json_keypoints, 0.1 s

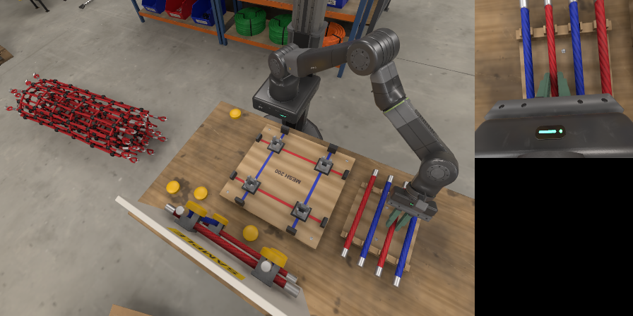R 509 616 27, 52 1 -86, 1 -100 0, 14. Base. Camera 887 381 817, -37 -37 -85, -54 83 -12
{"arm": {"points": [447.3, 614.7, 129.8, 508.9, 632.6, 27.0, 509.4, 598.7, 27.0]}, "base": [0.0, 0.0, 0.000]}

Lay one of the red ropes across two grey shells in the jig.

{"arm": {"points": [447.5, 614.2, 141.0, 509.3, 625.4, 38.2, 509.6, 605.4, 38.2]}, "base": [0.0, -0.1, 0.000]}
